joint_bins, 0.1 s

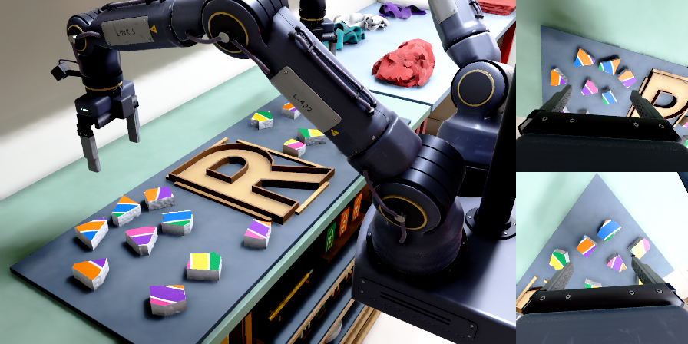R joints 12 38 -5 69 -17 68 32, 552 -380 155, 0 0 -100, -66 -75 0, 110. L joints 1 44 -5 58 -17 76 9, 603 285 188, 0 0 -100, 15 -99 0, 110. Torso joints 528. Base. Camera -104 866 675, 47 -71 -52, -83 -55 -1

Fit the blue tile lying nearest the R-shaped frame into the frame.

125 134 123 128 131 122 151 169 128 125 131 147 123 114 113 165 128 128 128 128
